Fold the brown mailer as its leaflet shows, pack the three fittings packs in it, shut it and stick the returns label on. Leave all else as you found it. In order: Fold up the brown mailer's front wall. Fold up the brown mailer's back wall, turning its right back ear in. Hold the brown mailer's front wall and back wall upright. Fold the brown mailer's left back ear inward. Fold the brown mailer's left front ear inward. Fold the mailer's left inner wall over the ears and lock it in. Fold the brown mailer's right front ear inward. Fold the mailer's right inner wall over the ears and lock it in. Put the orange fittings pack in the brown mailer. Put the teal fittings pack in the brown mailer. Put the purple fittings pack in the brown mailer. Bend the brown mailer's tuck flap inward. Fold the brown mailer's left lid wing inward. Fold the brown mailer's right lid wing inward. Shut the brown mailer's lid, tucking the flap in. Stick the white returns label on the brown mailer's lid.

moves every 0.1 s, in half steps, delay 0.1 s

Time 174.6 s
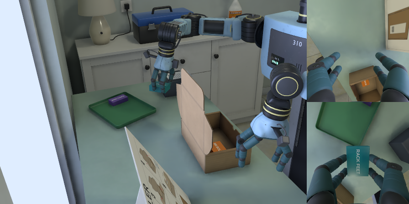C527 R503632539484599507547501588044t519470631i519531631m481530631r481470631e536590606 L558629412483598500402483502080t519548631i519452631m481452631r481547631e643584397

R650494441499554496500e474488451
R627496429500552497500e466476428 Le497500500
R601498406500550497500e460462401
R580500386500550497500e461452375
R558502362500552497500e468452350
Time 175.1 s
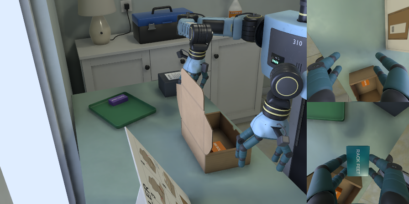C527 R530631525488599511575501566044t519470631i519531631m481530631r481470631e532587597 L558629413483598500402483502080t519548631i519452631m481452631r481547631e643583397

R543504343500554497500e480464328
R535504337499552499500
R529504343497550500500
R527508367497542500500
R521514393497534500500
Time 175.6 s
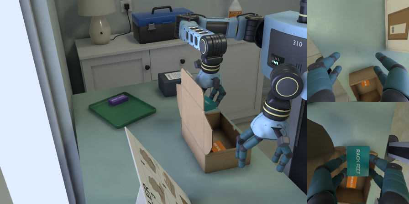C527 R538631495495599515593500536044t519470631i519530631m481530631r481470631e528581565 L558629412483598500402483502080t519548631i519452631m481452631r481547631e643584397

R514528430497522500500
R509538459
R504532483499506501500
hold
hold
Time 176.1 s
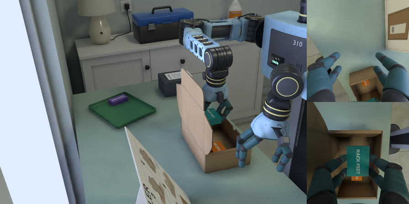C527 R540637483496599516597500524044t519470631i519530631m481530631r481470631e531583550 L558629412482598500402482502080t519548631i519452631m481452631r481547631e643584397

hold
R501500501497500500500
hold
hold
hold
hold
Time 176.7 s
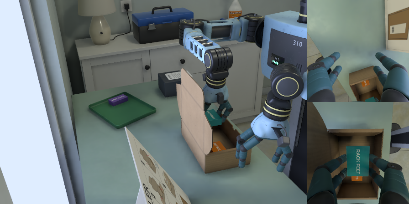C527 R540638483496599515597500523044t519470631i519530631m481530631r481470631e531583550 L559629412482598500402482502080t519548631i519452631m481452631r481547631e643584397

hold
hold
R500498506
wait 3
R501500501
hold
R501510501
R499528501
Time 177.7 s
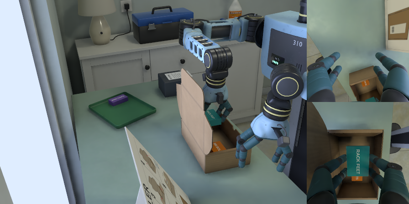C527 R540638483496599515597500523044t519470631i519530631m481530631r481470631e531584551 L559629412482598500402482502080t519548631i519452631m481452631r481547631e643584397

R497550503
R496568501
R497576503
R496574501
R497564503
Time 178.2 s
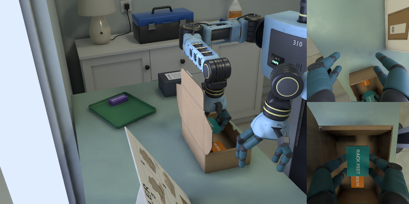C527 R539649483497599515597500523044t519470631i519530631m481530631r481470631e531589550 L558629412482598500402482502080t519548631i519452631m481452631r481547631e643584397

R499552501
R500536503
hold
R503508503
hold
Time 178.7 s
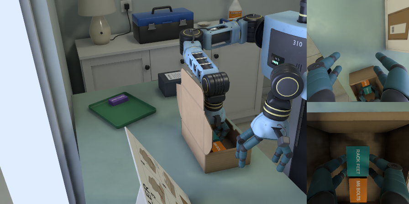C527 R539658483497599515597500524044t519470631i519530631m481530631r481470631e531593550 L559629412482598500402482502080t519548631i519452631m481452631r481547631e643584397

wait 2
Rt500507499i500488498m500489498r500511498
Rt500502500i500496500m500496500r500504500
Rt500499500i500501500m500501500r500499500
Rt500497500i500503500m500503500r500497500
Rt500495500i500505500m500505500r500495500
Rt500487500i500512500m500512500r500487500
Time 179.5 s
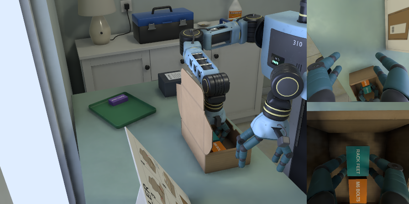C527 R539658483496599515597500523050t519468631i519533631m481533631r481467631e531593550 L559629412482598500402482502080t519548631i519452631m481452631r481547631e643584397

Rt500490500i500510500m500510500r500490500
hold
Ri500502500
Rm500501500
R500494503
R503472503
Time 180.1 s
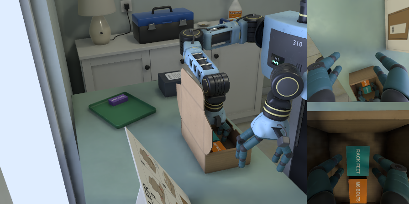C527 R539658483496599515597500523070t519457631i519543631m481543631r481457631e531593550 L559629412482598500402482502080t519548631i519452631m481452631r481547631e643584397

R507444505
R511414506
R512398510500498500500
R509404522501492501500
R503422538503486500500
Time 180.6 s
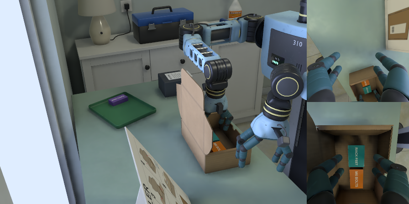C527 R541643484496599514597501525070t519457631i519543631m481543631r481457631e530586552 L559629412482598500402482502080t519548631i519452631m481452631r481547631e643584397

R494446568501474499500
R486462597501462499500
R479472631501446499500
R474476655501436499500
R471480669501430499500
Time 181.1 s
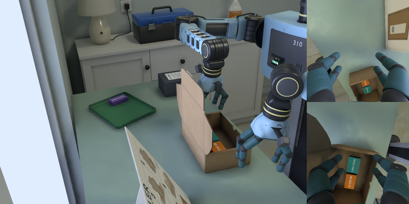C527 R537634503492599513586500550070t519457631i519543631m481543631r481457631e528582571 L558629412482598501402482502080t519548631i519452631m481452631r481547631e643584397

R463480673501426499500
R451484662501426499500
R432488647503426500500
R407496626503426500500e564510631
R384500610503426500500e558510599
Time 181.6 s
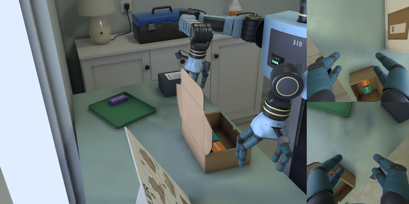C527 R526631533487599507551500586070t519457631i519543631m481543631r481457631e536584606 L559629413482598500402482502080t519548631i519452631m481452631r481547631e643584397

R360504593503426500500e547508571
R345506586501426501500
R335508581501424501500
R333510581501424501500
R331510580500422503500
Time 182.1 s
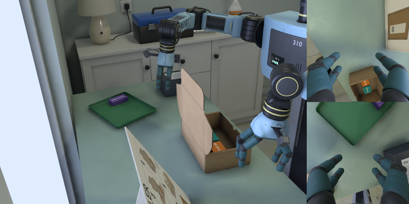C527 R495632550487599500501500600070t519457631i519543631m481543631r481457631e542586615 L558629412482598500402482502080t519548631i519452631m481452631r481547631e643584397

R331510580500424503500
R336510578500424503500
R340510574500428503500
R359512565501436504500
R382518555500446506500
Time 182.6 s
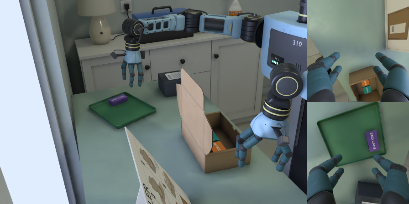C527 R463634564490599493452502588070t519457631i519543631m481543631r481457631e535587605 L558629413482598500402482502080t519548631i519452631m481452631r481547631e643584397

R416530542501460504500
R445544529501474504500
R470562517
R486570508501494504500
R496556504
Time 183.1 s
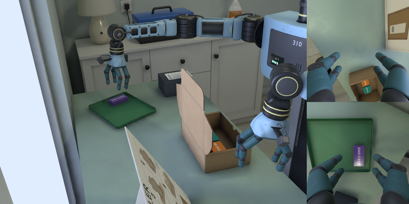C527 R451642569490599491437501578070t519457631i519543631m481543631r481457631e531588594 L558629412482598500402482502080t519548631i519452631m481452631r481547631e643584397

R500532503501498501500
hold
R503502500
hold
hold
hold
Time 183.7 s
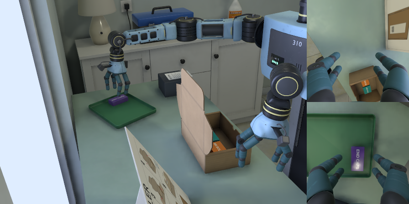C527 R450647569489599491436500577070t519457631i519543631m481543631r481457631e531591593 L558629412482598500402482502080t519548631i519452631m481452631r481547631e643584397

hold
R504498499
hold
R504498499
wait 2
R503506500500502500500t500506500i500490500m500490500r500505500
R501514499500504500500
R501522499500506500500i500496500m500495500r500505500
R501526499t500505500i500496500m500496500r500505500
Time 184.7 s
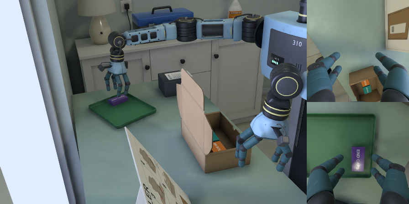C527 R450649569489599491437500578058t519462631i519536632m481536631r481461631e530592593 L558629413482598500402482502080t519548631i519452631m481452631r481547631e643584397

R501528499500504500500t500505500r500505500
R501530499t500501500i500499499m500499500r500501500
R501536499t500506499i500490498m500490498r500509499
R503538500t500501500i500499500m500499500r500501500
R503528500r500501500
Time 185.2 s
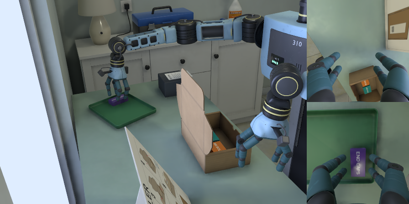C527 R450654569489599491439500579050t519467631i519532631m481532631r481466631e530594592 L558629413482598500402482502080t519548631i519452631m481452631r481547631e643584397

hold
Ri500502500
hold
hold
Rt500505500i500495500m500495500r500505500
hold
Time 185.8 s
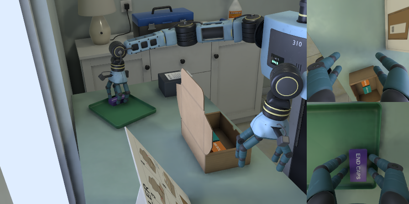C527 R450658569489599491439500579049t519467631i519533631m481533631r481467631e530596591 L558629413482598500402482502080t519548631i519452631m481452631r481547631e643584397

Rt500505500i500495500m500495500r500505500
Rt500505500i500495500m500495500r500505500
Rt500505500i500495500m500495500r500505500
Rt500499500i500498500m500495500r500505500
Rt500502499i500496499m500496499r500504499
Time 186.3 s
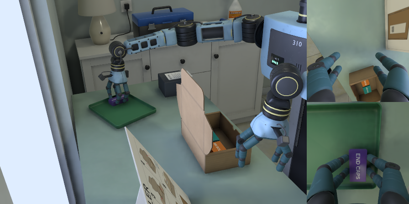C527 R450658569489599491439500579037t519474631i519527631m481527632r481473631e530596591 L558629413483598500402483502080t519548631i519452631m481452631r481547631e643584397

Rt500506498i500490497m500490497r500509497
Rt500511498i500485496m500485496r500515496
Rt500510498i500485496m500485496r500515496
hold
Ri500485496
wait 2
R503472500
R506444500499502501500
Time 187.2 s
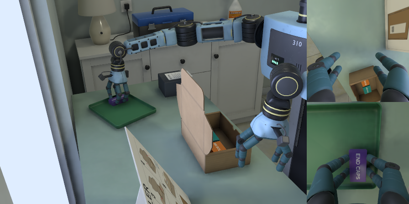C527 R450658569489599491439500579035t519475631i519526631m481525631r481475631e530596591 L558629413483598500402483502080t519548631i519452631m481452631r481547631e643584397

R514422495499506501500
R530414488500512500500
R556412475500526500500e522462556 Le497502500
R584416464500540500500
R614426449500552500500
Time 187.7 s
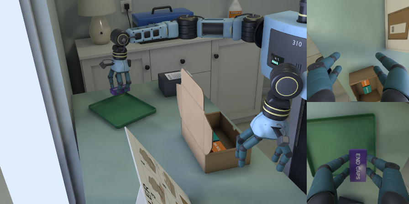C527 R455643567488599492446500584035t519475631i519526631m481525631r481475631e532590598 L558629413483598500402483502080t519548631i519452631m481452631r481547631e643584397

R637438439499562499500
R654456431499566499500
R664472427500570497500
R669484423500570497500
R671490423499570496500
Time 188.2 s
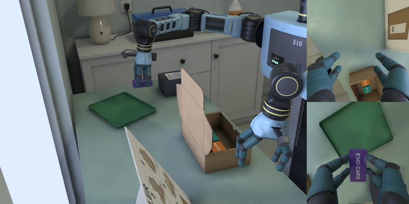C527 R486632553485599499491500600035t519475631i519526631m481525631r481475631e541586614 L558629413483598500402483502080t519548631i519452631m481452631r481547631e643584397

R669492423497570497500
R669492423497570497500e487488480
R662492422500570497500e472486461
R653494416500568497500e459482435
R633496402500568497500e447482410
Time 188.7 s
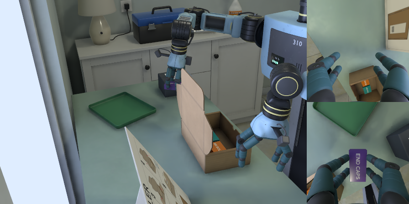C527 R515631539485599505534501594035t519475631i519526631m481525631r481475631e540585612 L558629413483598500402483502080t519548631i519452631m481452631r481547631e643584397

R611498387499568496500e442480382
R585500368499568496500 Le496494501
R564502348499568499500
R548504333499568499500
R541504326499568499500
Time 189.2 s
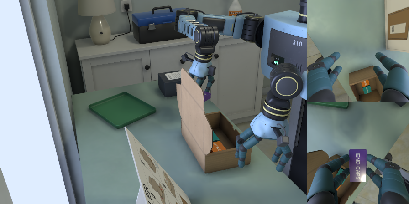C527 R534631515490599511573500569035t519475631i519526631m481525631r481475631e530581588 L558629412483598500402483502080t519548631i519452631m481452631r481547631e643584397

R535504329499566499500
R532506340497562500500
R528508365497552500500
R523514395496542501500
R515526431496528501500
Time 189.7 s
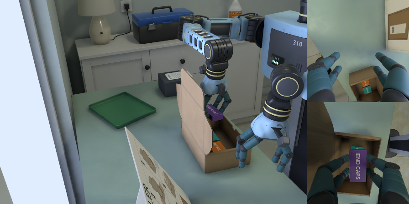C527 R541632483496599514594499533035t519475631i519526631m481525631r481475631e530580553 L559629412482598500402482502080t519548631i519452631m481452631r481547631e643583397

R509538459
R505532482
R503520494
hold
hold
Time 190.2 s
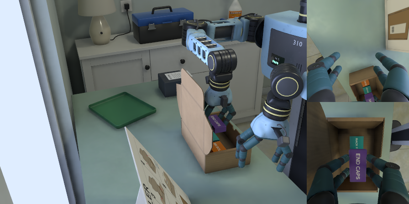C527 R542637476496599513597500524035t519475631i519526631m481525631r481475631e533583545 L558629412482598500402482502080t519548631i519452631m481452631r481547631e643583397

hold
hold
hold
hold
R498498504
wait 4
R500522503
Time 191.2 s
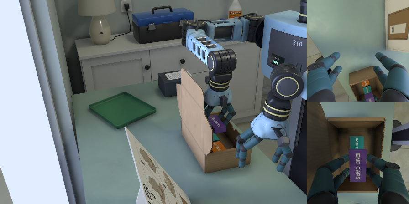C527 R542637476496599513597500524035t519475631i519526631m481525631r481475631e533583545 L559629412482598500402482502080t519548631i519452631m481452631r481547631e643583397

R497544503
R494562503
R493568501
R496562501
R499550501
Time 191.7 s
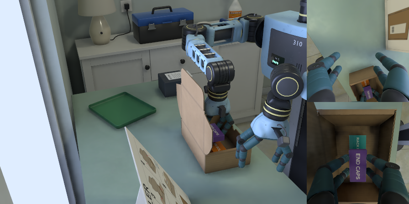C527 R541647476497599513597500524035t519475631i519526631m481525631r481475631e533587545 L558629412482598500402482502080t519548631i519452631m481452631r481547631e643583397

R500532503500500500500
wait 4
Rt500504499i500493498m500492498r500507498
Rt500501500i500501500m500501500r500501500
Rt500498500i500502500m500502500r500498500
Rt500496500i500504500m500504500r500496500
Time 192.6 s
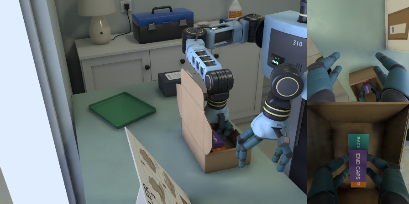C527 R540652476497599513597500524038t519474631i519528631m481527631r481473631e533590544 L559629412482598500402482502080t519548631i519452631m481452631r481547631e643583397

Rt500491500i500508500m500508500r500491500
Rt500492500m500508500
Rt500495500i500505500m500505500r500495500
Ri500502500
R503486503
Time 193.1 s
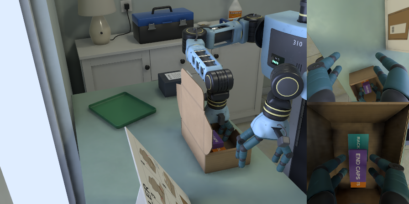C527 R540653476497599513597500524053t519465631i519535631m481534631r481466631e533590544 L559629412482598500402482502080t519548631i519452631m481452631r481547631e643583397

R506462503
R508432503
R511408503
R513398505
R511404506
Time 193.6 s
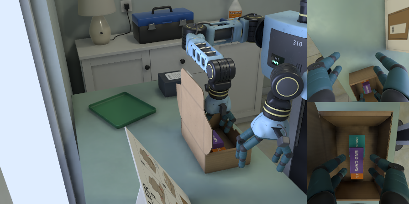C527 R542640476496599513597500524054t519465631i519535631m481534631r481466631e533584545 L559629412482598500402482502080t519548631i519452631m481452631r481547631e643583397

R508426506
R507454505
R503478503
hold
hold
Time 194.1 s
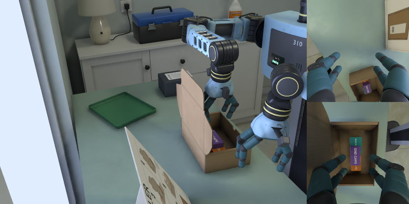C527 R543630476497599513597500524054t519465631i519535631m481535631r481466631e534580545 L559629412482598500402482502080t519548631i519452631m481452631r481547631e643583397

hold
B500501499
B500509490
B500522475
B500536459
B500544450
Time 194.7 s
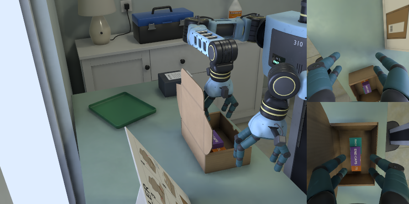C527 R543630477497599513598500521054t519465631i519535631m481535631r481466631e536580545 L556629412483598501402483506080t519548631i519452631m481452631r481547631e640583394

B500546449
B500539456
R500500506 B500526470
hold
hold
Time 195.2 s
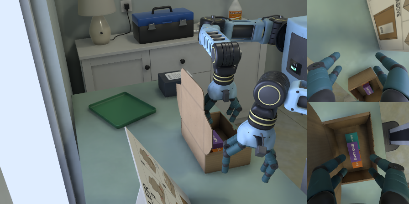C527 R545630472499599514600500505054t519465631i519535631m481535631r481466631e548580542 L548630406483598504404482521080t519548631i519452631m481452631r481547631e627583376

hold
hold
hold
hold
hold
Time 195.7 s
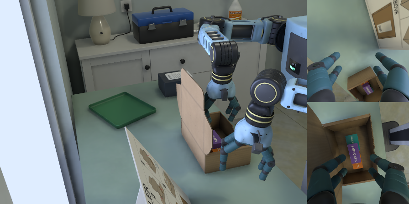C527 R544630473499599514600500505054t519465631i519535631m481535631r481466631e548580542 L547629407483598504404482522080t519548631i519452631m481452631r481547631e627583376

hold
hold
hold
hold
Lr500501500
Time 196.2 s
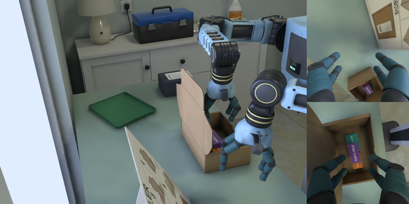C527 R544630473499599514600500505054t519465631i519535631m481535631r481466631e548580542 L547629407483598504404482522080t519548631i519452631m481452631r481547631e627583376

Lt500503500i500497500m500497500r500504500
Lt500510501i500491501m500491501r500510501
Lt500515500i500486500m500485500r500515500
Lt500514499i500486499m500485499r500515499
Li500490499m500490499
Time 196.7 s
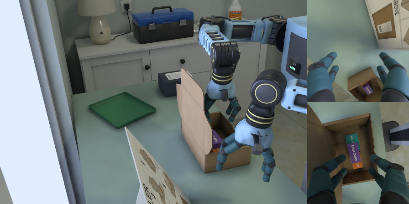C527 R544630473499599514600500504054t519465631i519535631m481535631r481466631e548580542 L547629407483598504404482522107t519562631i519439632m481439632r481561632e627583376

hold
hold
hold
R502502517498478504500t500499500i500501500m500501500r500499500 L495488513513498499500t500493500i500508500m500508500r500492500
R502506531497456506500 L491478522524494497500t500487500i500512500m500512500r500487500
R502510544495438510500 L485470531534492496500t500488500i500512500m500512500r500488500
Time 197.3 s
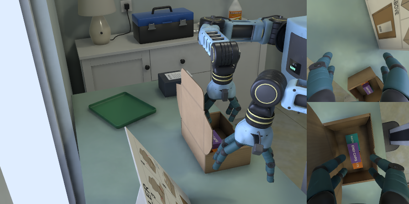C527 R544631474498599513600501510054t519465631i519535631m481535631r481465631e548580544 L547629408483598507404482521107t519561631i519438631m481438631r481562631e626583376

R501510548495432510500 L485468533538490494500t500488500i500511500m500511500r500488500
R502510550497430511500 L483468535540490496500t500488500i500511500m500511500r500488500
R502510550497430511500 L485468533540492496500t500488500i500511500m500511500r500488500
R502510550497428511500 L483468532540492496500t500488500i500511500m500511500r500488500
R502510550495428510500 L483468532540492496500t500495500i500511500m500511500r500490500
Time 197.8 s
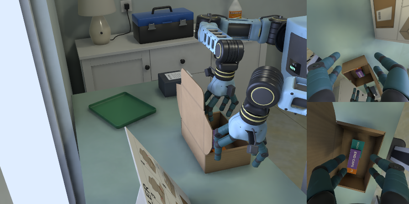C527 R544633482487599507586508550055t519465631i519535631m481535631r481465631e547580555 L543623414485595529402481510073t519543631i519453631m481453631r481545631e624584377

R501512551495428510500 L483468535540490496500t500495500i500504500m500504500r500495500
R499512550495430510500 L483468535540490496500i500505500m500505500r500496500
R499512550497430511500 L483470535540490496500t500497500i500504500m500504500r500496500
R501510548497430511500 L485470533540490496500t500491499i500515498m500515498r500486498
R502510550497430511500 L485470533540490496500t500497500i500504500m500504500r500495500
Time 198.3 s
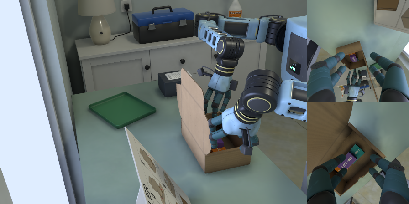C527 R543635491479598495551516585055t519465631i519535631m481535631r481465631e548582570 L540617421485584553401483499055t519535631i519463631m481463631r481536631e622585377

R502510550495430510500 L485470533540492496500t500502500i500499500m500499500r500502500
R501512551495430510500 L485470533540492496500
R499512550495428510500 L483470535541492495500
R499512550497428511500 L483470535541490495500i500498500m500498500
R500510547497432511500 L485470533540490493500
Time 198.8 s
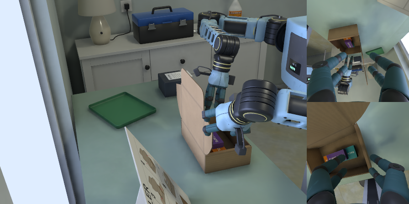C527 R543637501478595481504521598055t519465631i519535631m481535631r481465631e554585588 L536611428484567573401488489052t519534631i519466631m481466631r481534631e620587378

R500506535498452507500 L485470533538490494500r500501500
R502502520498472504500 L486470535540490496500
L485472533540490496500
R501500501 L485474531540490496500e494516503
L491480522e499508501
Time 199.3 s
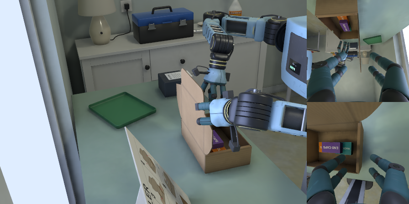C527 R543639507480594472472522593055t519465631i519535631m481535631r481465631e560587598 L532604435480545587402496480053t519535631i519465631m481465631r481535631e619591379

L495488513516496499500
hold
hold
hold
R499514499t500505500i500495500m500495500r500505500 L501498507t500495500i500505500m500505500r500495500
